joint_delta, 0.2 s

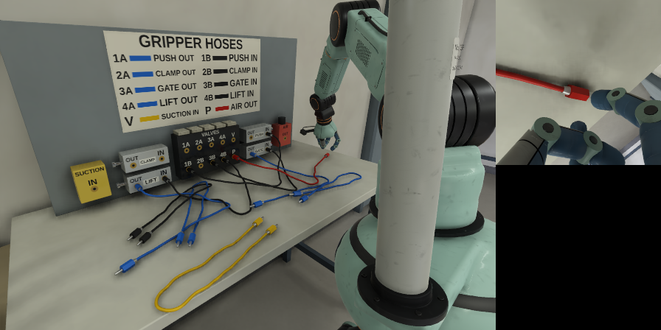R joints 38 52 79 -26 25 60, 473 -479 44, 11 -42 -90, 23 -87 43, 34, tips 0 29 103, 20 11 146, -20 12 147. Torso joints 281. Base. Camera -160 485 413, 72 -58 -37, -63 -78 -1

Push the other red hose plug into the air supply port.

R498525497478482526499t500500500i500499499m500499499 B500500500
